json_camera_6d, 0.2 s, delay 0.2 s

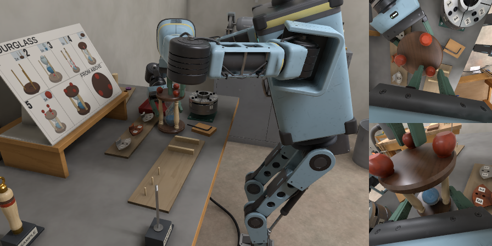R -62 -46 1126, 35 80 -49, -92 18 -35, 88. L -30 -112 1033, -1 88 47, 95 16 -27, 35. Base. Camera 559, 1 -88 -47
{"right": {"position": [-0.062, -0.046, 1.126], "rotation": [0.195, -0.569, -0.799, -0.917, 0.184, -0.354], "gripper": 0.088}, "left": {"position": [-0.030, -0.112, 1.033], "rotation": [0.315, -0.446, 0.838, 0.949, 0.161, -0.271], "gripper": 0.035}, "base": [0.000, 0.000, 0.000]}

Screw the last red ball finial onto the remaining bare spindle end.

{"right": {"position": [-0.062, -0.046, 1.126], "rotation": [0.194, -0.569, -0.799, -0.917, 0.185, -0.354], "gripper": 0.081}, "left": {"position": [-0.030, -0.112, 1.033], "rotation": [0.744, -0.311, 0.591, 0.668, 0.361, -0.651], "gripper": 0.014}, "base": [0.000, 0.000, 0.000]}
